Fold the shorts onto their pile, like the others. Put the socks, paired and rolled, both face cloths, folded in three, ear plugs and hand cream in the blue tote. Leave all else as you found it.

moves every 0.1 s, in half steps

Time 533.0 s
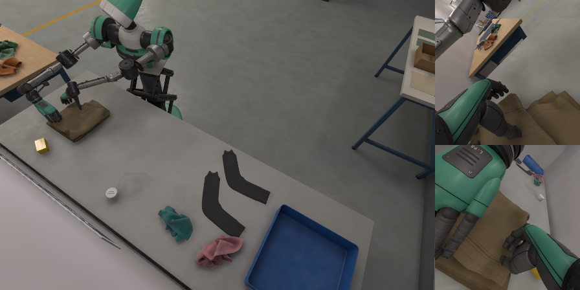C555 R262777484495600504584507447015t515533624i521563625m504563625r488558622l473560609e267730571 L279774515490599494584505446083t514502625i521404626m504404626r487404622l472404607e378716534

R503470497t500499500r500502500l500501500e493484501 L508472501t501498500r500505500l500503501
R507456496t500497500i500501500m500501500r500505500l500505500 L514462498t501492501i499503500m500502500
R512452495t500496500i500502500m500502500r500508500l500507500 L518458500t500498500r500501500l500499500
R515458493t500496500i500503500m500503500l500507500 L521462500t500498500i500501500r500502500l500499500
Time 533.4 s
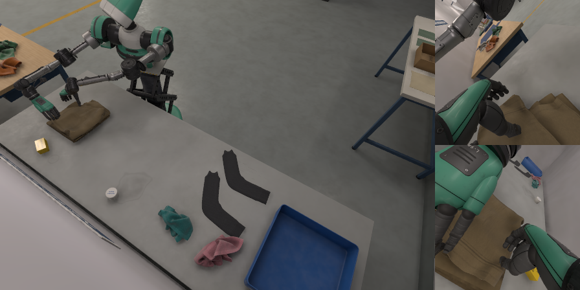C555 R264768483495600504584506446020t515530624i521564625m504564625r488564622l473566609e265727571 L282766515490599493584505446077t515498625i521407626m504406626r487408622l473408608e383713529

R516466491i500503500m500503500r500505500 L524470498t500502499m500502499r500501500
R521476488500498503500t500498500l500503500 L530480495t500501500m501500500
R528484484t500497500i500503500m500503500r500503500l500503500 L536488493503500500500t500495500i500503500m500502500r500503500l500502501e540486476
R537488479498500501500 L546490490504500499500t500496499m500505500
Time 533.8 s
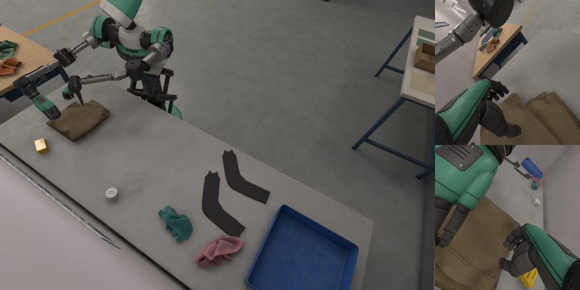C555 R269763480493600503585507447026t515526624i521568625m504568625r488568622l473570609e267725568 L289763513490599494584506447073t515496625i521408626m504408625r487410622l473409608e391709524

R546488474t500497500i500503500m500503500r500503500l500503500 L555490485t500497500r500504500l500504501
R554490471497500503500 L562492484504500499500t500497500i500503500m500505500r500503500
R560490465495500504500t500497500i500502500m500502500r500503500l500503500 L568494482506500498500t500495500i500505499m500505500r500505500l500503500
R563492466494500502500 L573494481506502498500t500496500i500503500m500505500l499500499e564498480
